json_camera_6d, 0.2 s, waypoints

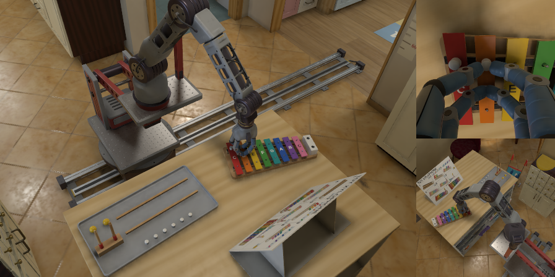R 137 44 1500, -1 67 75, 97 -17 17, 6, tips 18 -9 145, 18 12 145, -18 5 145, -18 -5 145. Base. Camera 1204, 2 -66 -75
{"arm": {"position": [0.137, 0.044, 1.500], "rotation": [-0.240, -0.726, 0.644, 0.971, -0.170, 0.171], "gripper": 0.006, "thumb": [0.018, -0.009, 0.145], "index": [0.018, 0.012, 0.145], "middle": [-0.018, 0.005, 0.145], "ring": [-0.018, -0.005, 0.145]}, "base": [0.000, 0.000, 0.000]}

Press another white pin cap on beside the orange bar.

{"arm": {"position": [0.138, 0.043, 1.500], "rotation": [-0.240, -0.726, 0.644, 0.971, -0.170, 0.169], "gripper": 0.000, "thumb": [0.018, -0.003, 0.142], "index": [0.018, 0.002, 0.141], "middle": [-0.018, -0.005, 0.140], "ring": [-0.018, 0.005, 0.140]}, "base": [0.000, 0.000, 0.000]}
